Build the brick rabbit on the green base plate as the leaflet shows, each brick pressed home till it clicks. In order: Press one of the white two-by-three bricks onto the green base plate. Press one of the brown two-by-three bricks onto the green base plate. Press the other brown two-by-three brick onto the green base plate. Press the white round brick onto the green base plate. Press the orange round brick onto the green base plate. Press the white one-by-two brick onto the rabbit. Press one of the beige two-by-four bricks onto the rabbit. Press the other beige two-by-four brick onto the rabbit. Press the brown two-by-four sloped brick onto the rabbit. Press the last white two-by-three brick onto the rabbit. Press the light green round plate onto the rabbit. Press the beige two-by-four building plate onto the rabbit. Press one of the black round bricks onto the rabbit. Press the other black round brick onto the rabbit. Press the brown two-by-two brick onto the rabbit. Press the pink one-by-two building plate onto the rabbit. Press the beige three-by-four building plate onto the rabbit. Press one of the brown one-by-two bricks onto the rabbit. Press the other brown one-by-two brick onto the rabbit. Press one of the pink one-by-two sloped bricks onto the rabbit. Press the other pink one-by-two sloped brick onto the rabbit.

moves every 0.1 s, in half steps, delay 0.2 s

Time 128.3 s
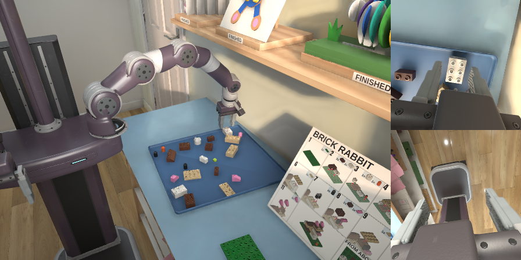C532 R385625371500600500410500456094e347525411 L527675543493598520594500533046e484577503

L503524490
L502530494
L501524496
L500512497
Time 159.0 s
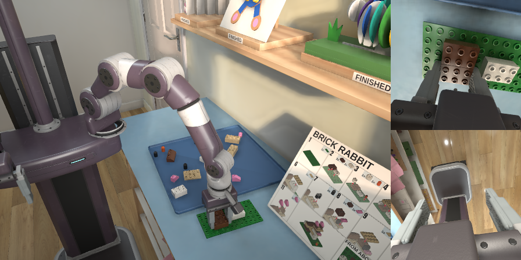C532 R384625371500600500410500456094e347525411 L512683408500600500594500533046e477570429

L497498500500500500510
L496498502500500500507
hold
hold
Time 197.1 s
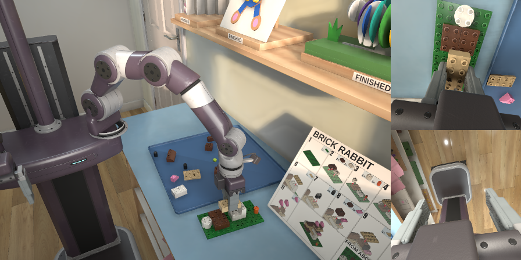C532 R385625371500600500410500456094e347525411 L520670414500600500467500595030e475565437

L500528500
L502524501
L499512502
L497502503
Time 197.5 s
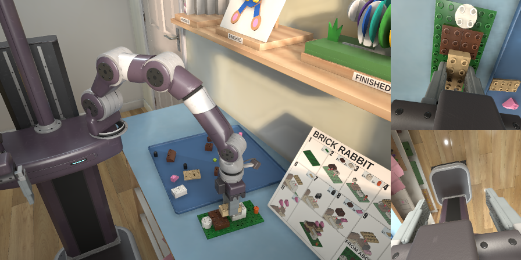C532 R385625371500600500410500456094e347525411 L520675414499600500467500594030e476568436

L496498502501500498500
hold
hold
L500508500
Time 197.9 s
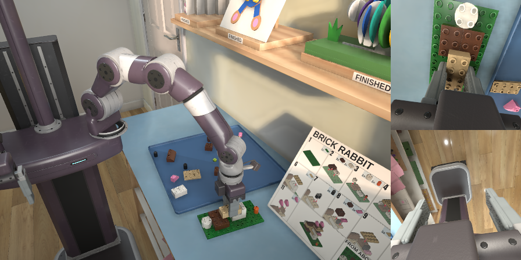C532 R385625371500600500410500456094e347525411 L520676414500600500467500594030e477570436

L500518500
L499518502
L496524502
L496526502
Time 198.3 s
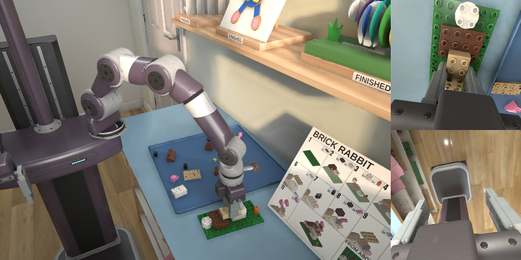C532 R384625371500600500410500456094e347525411 L520678414501600501467500594030e477571435

L496530502
L496532502
hold
hold
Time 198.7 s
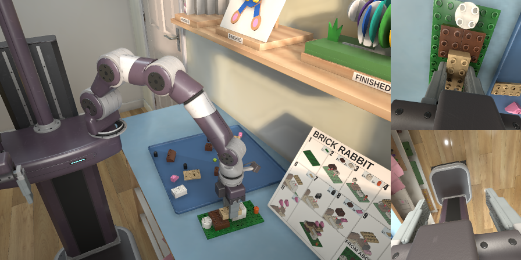C532 R384625371500600500410500456094e347525411 L520678414500600500467500594030e478572435

L497516500
L497502500
L499500502
L499498502500500500512
hold
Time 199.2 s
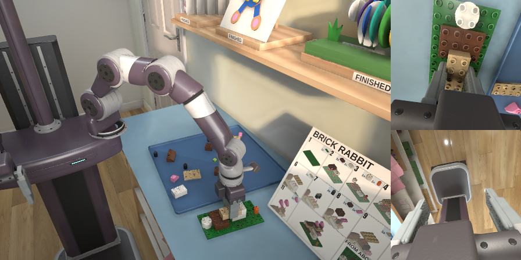C532 R385625371500600500410500456094e347525411 L520678414501600500467500594030e477571435

hold
hold
L497498500
hold
hold
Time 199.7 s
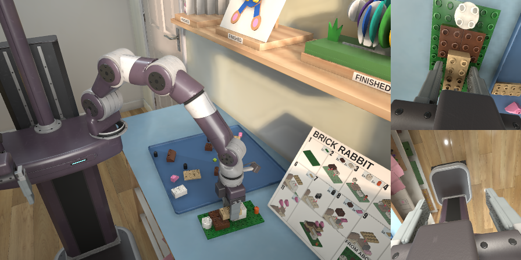C532 R385625371500600500410500456094e347525411 L520678414500600500467500594042e477571435

hold
L499482502
L499466504
L501460530500494500500
L505462559499486502500
L509478583499480502500
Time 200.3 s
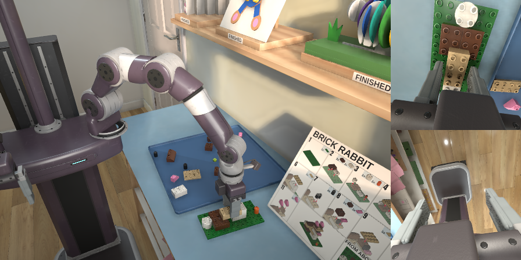C532 R385625371500600500410500456094e347525411 L521675414501600500467500594042e476568436

L510494597500478500500
L511502603500476500500
L511504603503474500536
L509504604503476500500
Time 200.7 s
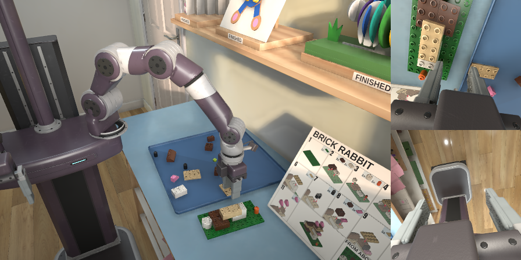C532 R385625371500600500410500456094e347525411 L522670431500600499455501589042e477563446

L509502604500476500500
L511502606500474500500
L511504606503474500500
L512504604503476500500
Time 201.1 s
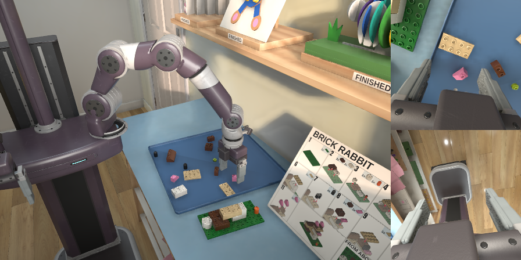C532 R385625371500600500410500456094e347525411 L525671453500600499439501579078e479563459

L512502604501476498500
L511502606501476498500
L512502604503476500500
L512504604503476500500
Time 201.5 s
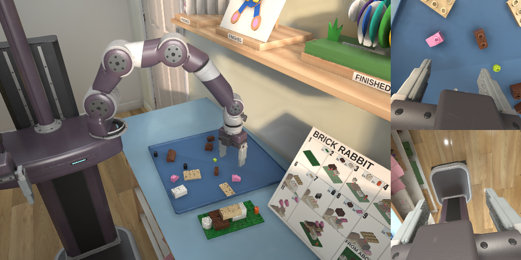C532 R385625371500600500410500456094e347525411 L527672476500600499425501566078e480564471

L512504604503476500500
L512504604501474498500
L511504603501474498500
L510504600502476501500
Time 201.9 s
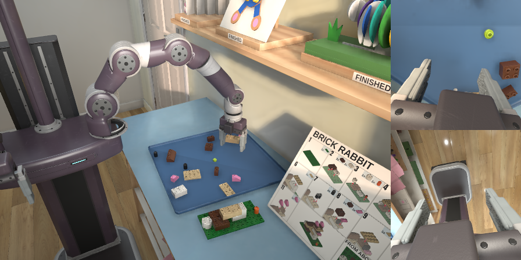C532 R385625371500600500410500456094e347525411 L530673499500600500414500552078e482569484

L511504593502478501500
L507510566501484498500
L503514537501492498500
L501510514
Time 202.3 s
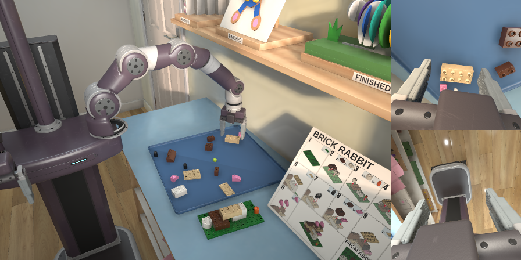C532 R385625371500600500410500456094e347525411 L532674520499600499406500535078e483576496

hold
L498498499
L498498499501500498500
hold
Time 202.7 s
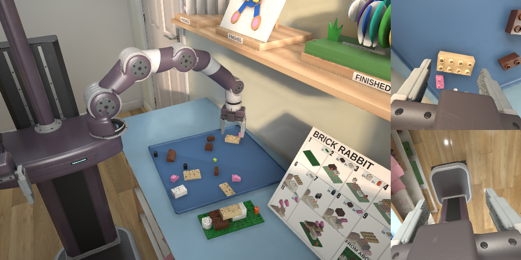C532 R385625371500600500410500456094e347525411 L533676525500600500405500532078e483579499

hold
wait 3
L500498497
hold
hold
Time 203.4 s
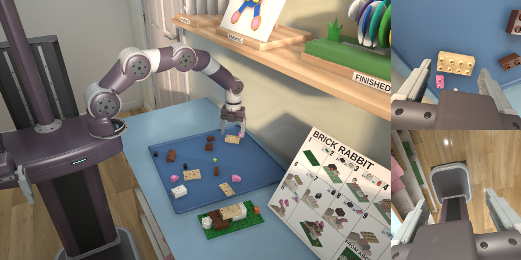C532 R385625371500600500410500456094e347525411 L533676525500600500405500532078e483579498

hold
L497506500
L497516500
L497524500
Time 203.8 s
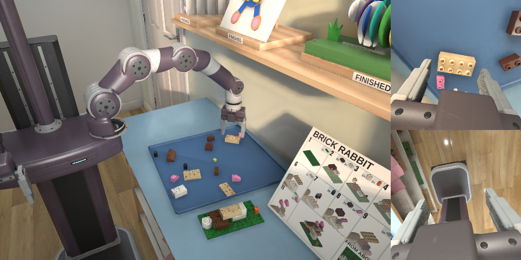C532 R385625371500600500410500456094e347525411 L533677525500600500405500532078e483579498

L497526500
L497520500
L500510500
L498502499
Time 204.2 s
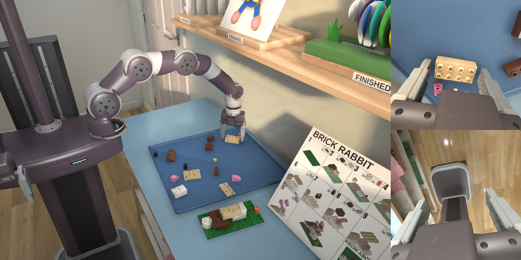C532 R385625371500600500410500456094e347525411 L533682525500600500405500532078e484583499

hold
hold
L498498499500500500460
L498498499500500500460
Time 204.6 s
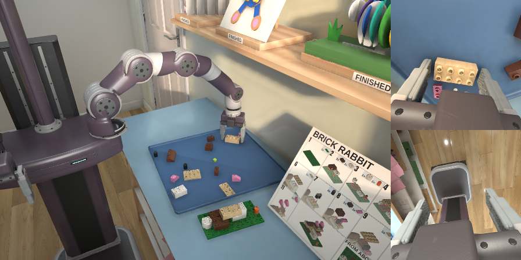C532 R385625371500600500410500456094e347525411 L533683525500600500405500532078e484584499

L500498500500500500460
L499498502500500500490
L497498500500500500490
L498498499500500500490
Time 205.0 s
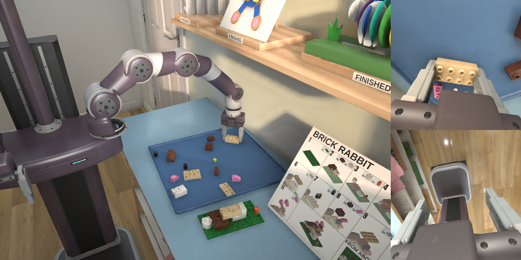C532 R385625371500600500410500456094e347525411 L533683525500600500405500532062e484584499

L498498499
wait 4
L498480499
L497462495
L485450474500506500500
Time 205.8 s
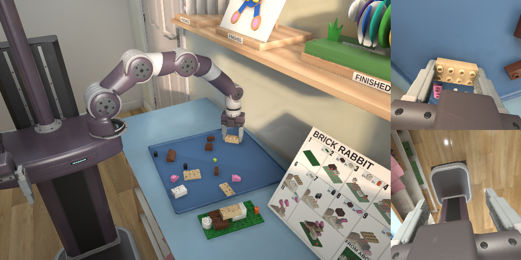C532 R385625371500600500410500456094e347525411 L533683525500600500405500532062e484584499

L470450449500512500500
L458464426499518502500
L451482409499522502500
L450492401499524502500
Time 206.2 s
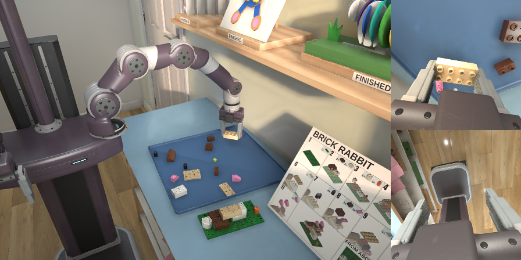C532 R385625371500600500410500456094e347525411 L530674519501600501407501536062e481573495

Re500498500 L451494397499526502500e475466443
L458494394499526502500
L465494392499526502500
L472494390499524502500
